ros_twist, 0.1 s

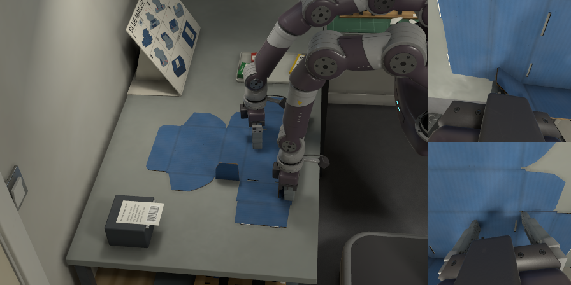R 533 -88 15, 1 0 -100, 16 -99 0, 94. L 417 161 16, 1 0 -100, -7 -100 0, 0. Base. Camera 372 1323 1321, 15 -71 -68, -99 -14 -7

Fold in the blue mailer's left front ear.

right_twist: {linear: {x: 0.000, y: 0.000, z: 0.000}, angular: {x: 0.00, y: 0.00, z: 0.00}}
right_gripper: {position: 0.094}
left_twist: {linear: {x: 0.111, y: -0.113, z: 0.000}, angular: {x: 0.00, y: 0.03, z: -0.74}}
left_gripper: {position: 0.000}
cmd_vel: {linear: {x: 0.000, y: 0.000}, angular: {z: 0.00}}
